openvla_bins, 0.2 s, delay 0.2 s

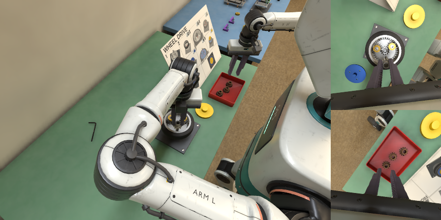R 331 -183 903, 0 57 82, -100 -3 2, 28. L 47 44 706, 0 57 82, 100 1 -1, 19. Base. Camera 730, 0 -57 -82

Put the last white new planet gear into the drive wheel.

128 128 128 128 128 128 56 128 128 129 129 128 128 0 128 128 128
